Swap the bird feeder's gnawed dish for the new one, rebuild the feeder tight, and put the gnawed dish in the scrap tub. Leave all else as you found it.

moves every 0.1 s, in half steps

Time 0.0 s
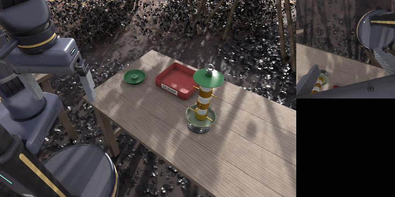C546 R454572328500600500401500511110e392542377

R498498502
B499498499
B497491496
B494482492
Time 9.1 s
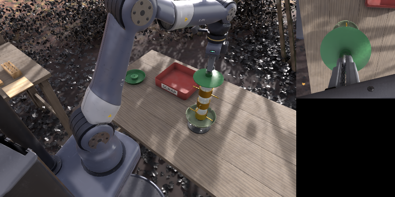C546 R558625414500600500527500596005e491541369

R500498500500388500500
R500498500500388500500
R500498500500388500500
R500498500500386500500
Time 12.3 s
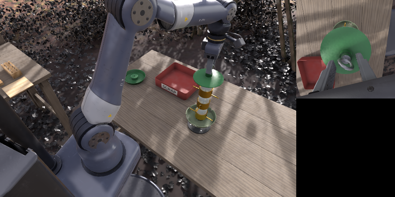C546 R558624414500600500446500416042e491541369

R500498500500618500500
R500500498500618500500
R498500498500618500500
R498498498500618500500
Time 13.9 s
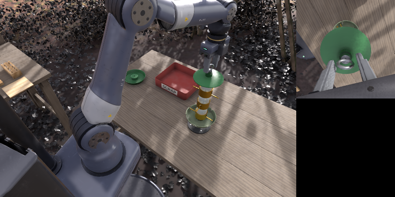C546 R558625414500600500584500555042e491541370

R500498498500616500500
R498498498500618500500
R498498498500616500500
R500500500500618500500
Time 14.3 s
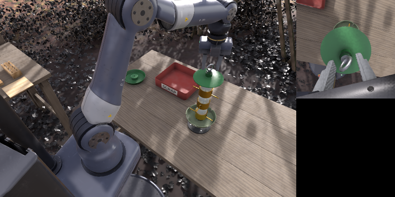C546 R558625414500600500595500469042e491541369

R500500498500610500460
R500500498500568500460
R498498498500524500463
hold
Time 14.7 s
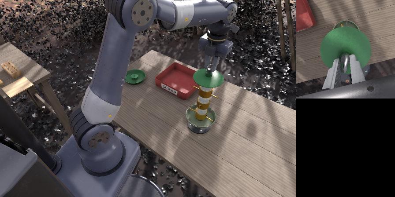C546 R558625414500600501574501433015e491541369

hold
hold
hold
hold
R500498500500490500500
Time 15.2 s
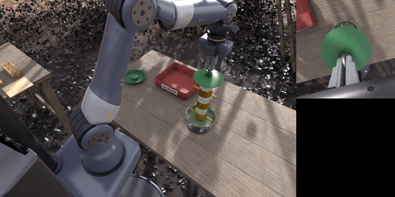C546 R558625414500600500575500433005e491541369

R500498500500450500500
R500498500500406500500
R500498498500388500500
R500498498502384500500
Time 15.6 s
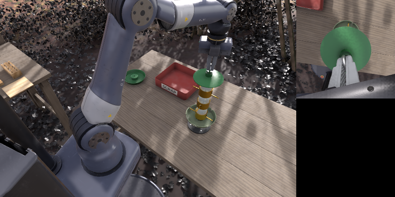C546 R558625414500600500599500486005e491541369

R500498498500382500500
R500498498500382500500
R500498498502382500500
R500498498500382500500
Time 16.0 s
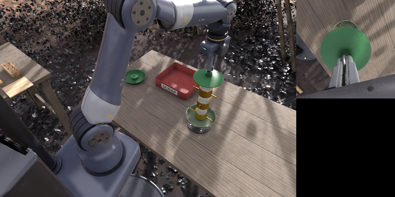C546 R558625414500600500573500568005e491541369

R500498500500384500500
R500498500500384502500
R500498500500382502500
R500498500500382500500
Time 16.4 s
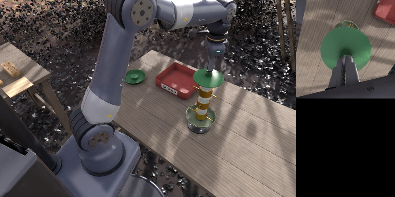C546 R558624414500600500494500600005e491541369

R502498500500382500500
R502498500500382502500
R500498500500382500500
R500498500500384500500
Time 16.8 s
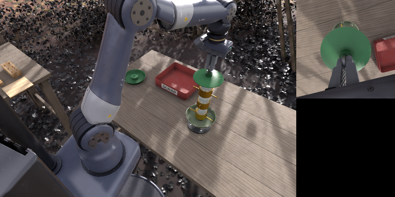C546 R558624414500600500418500557005e491541369

R500498500500384500500
R500498500500382500500
R500498500500384500500
R500498500500382500500
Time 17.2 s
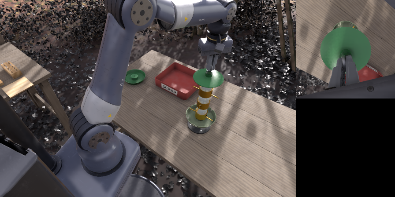C546 R558624414500600500404500473005e491541369

R500498500500382500500
R500498500500384500500
R500498500500384500500
R500498500500382500500
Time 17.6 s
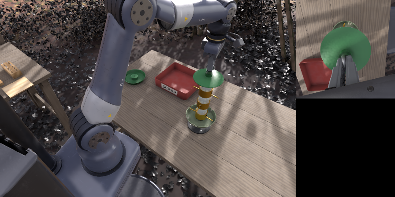C546 R558624414500600500460500408005e491541369

R500498500500382500500
R498498500500390500500
R498498500500432500500
hold
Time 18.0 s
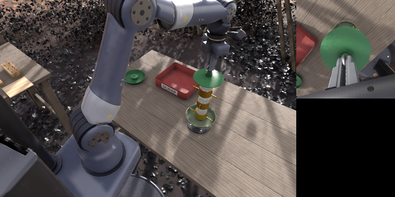C546 R558624414501600500532500405005e490541369

hold
hold
R500498500500500502515
hold
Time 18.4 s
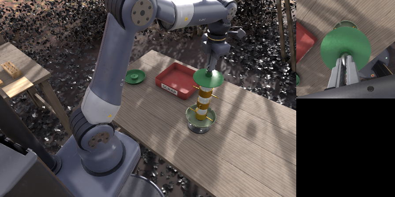C546 R558624414500600500534500406011e491541369

R498500498500500500500
R498500498
R498498498500526500522
R500500498500574500500
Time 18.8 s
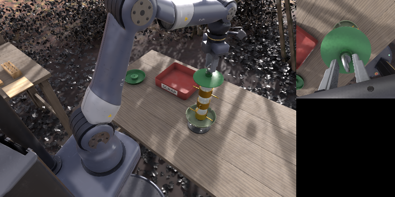C546 R558624414500600500519500402033e491541369

R500500498500608500500
R500498498500616500500
R498498500500618500500
R498498500500618500500
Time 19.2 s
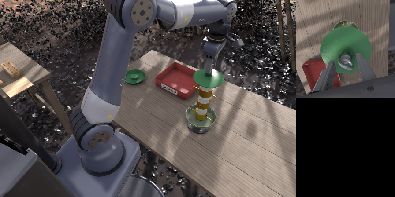C546 R558624414500600500436500423042e491541369

R498500498500616500500
R500500498500616500500
R500498498500616500500
R500498500498618500500
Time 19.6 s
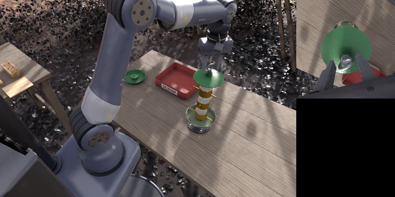C546 R558624414500600500400500500042e491541369

R498500498500618500500
R498500498500618500500
R498498498500618500500
R500498500500618500500
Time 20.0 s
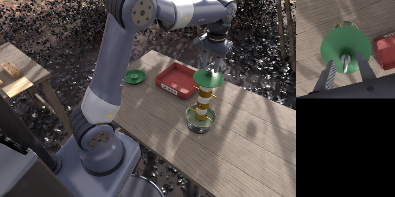C546 R558624414500600500437500578042e491541369

R500500500500618500500
R498500498500616500500
R498498498500616500500
R498498500500618500500
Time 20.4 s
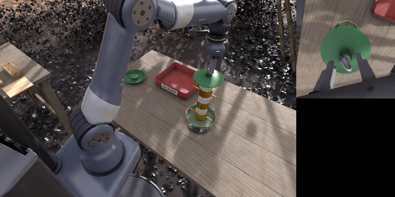C546 R558624414500600500521500598042e491541369

R500500500500618500500
R500500498500616500500
R500498498500616500500
R498498498500618500500
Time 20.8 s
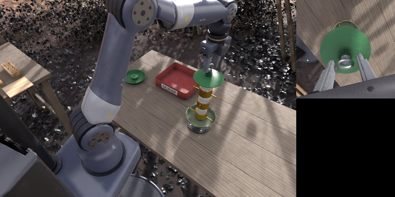C546 R558624414500600500589500546042e491541369

R498498500500618500500
R500498500500618500500
R500500498500616500500
R500500498500618500500
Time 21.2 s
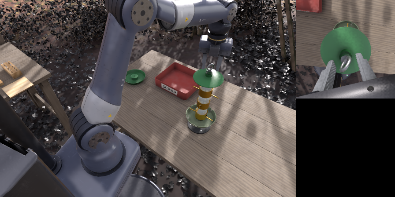C546 R558624414500600501591501459042e491541369

R498498498498590500460
R498498498498544500460
R500500500500510498460
hold
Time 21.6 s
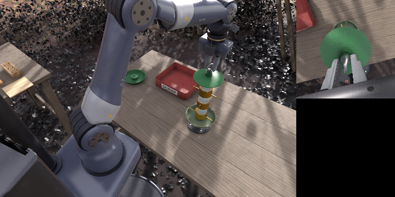C546 R558624414500600500575500434018e491541369

hold
R498498498
hold
hold
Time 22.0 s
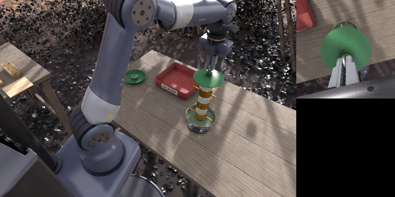C546 R558624414500600500575500434005e490541369

R498498498500474500500
R498498498500428500500
R498498498500394500500
R498498498500384502500
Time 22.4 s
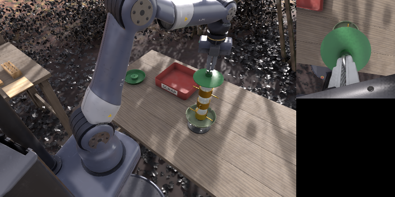C546 R558624415500600500599500486005e490541369

R500498498500382502500
R500498498500382500500
R500498498500382500500
R500498498500382500500
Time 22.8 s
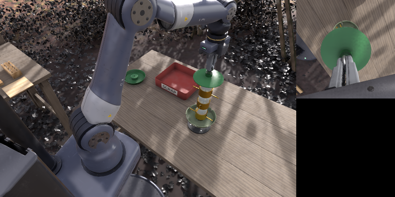C546 R558624414500600500573500568005e491541369

R502498498500384500500
R502498498500384500500
R502498498500382500500
R502498500500382500500
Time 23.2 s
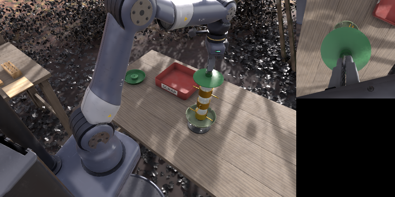C546 R558624414500600500494500600005e490541369

R502498500500382500500
R502498500500382500500
R502498500500384500500
R502498500500382500500
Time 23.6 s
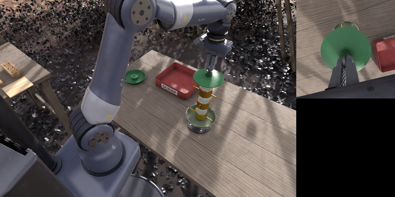C546 R558624414500600500419500558005e490541369

R502498502500382500500
R502498502500382500500
R500498502500382500500
R500498502500382500500
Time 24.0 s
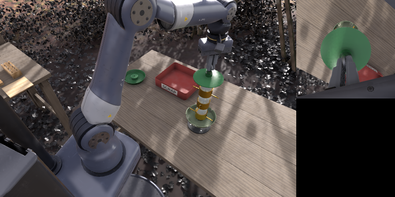C546 R558624414500600500404500473005e490541369

R500498502500382500500
R500498502500384500500
R498498502500382500500
R498498502500384500500
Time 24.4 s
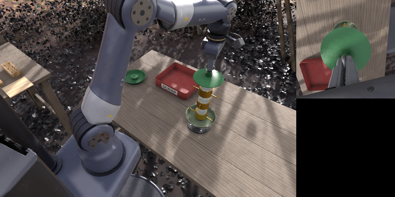C546 R558624414501600500460500408005e491541369

R498498500500382500500
R498498500500382500500
R498498500500410500500
R498498500500456500500
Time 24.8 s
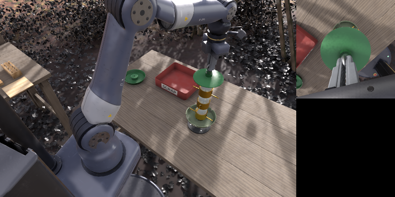C546 R558624414501600500532500405005e490541369

hold
hold
R498498500500500500515
hold
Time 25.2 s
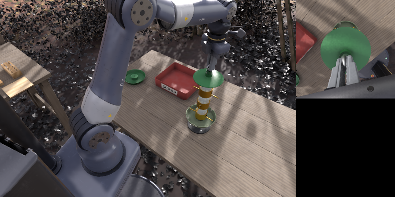C546 R558624414501600500534500406011e490541369

hold
hold
R500500498500510500522
R500500498500550500500
